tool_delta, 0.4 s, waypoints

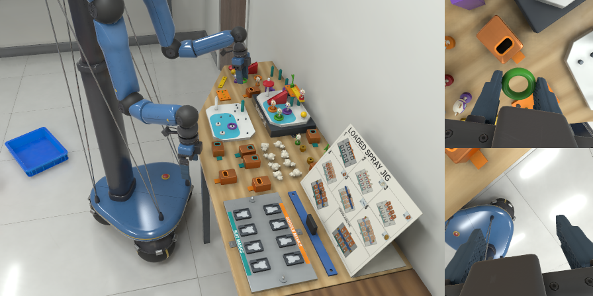R -106 991 1070, 0 100 0, -23 0 -97, 94. L 112 997 1708, 12 99 -7, -53 1 -85, 43. Base. Camera 1894, 1 64 76, 100 -1 0

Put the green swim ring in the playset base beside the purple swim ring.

R500500500 L539643499503500469494 B500500500
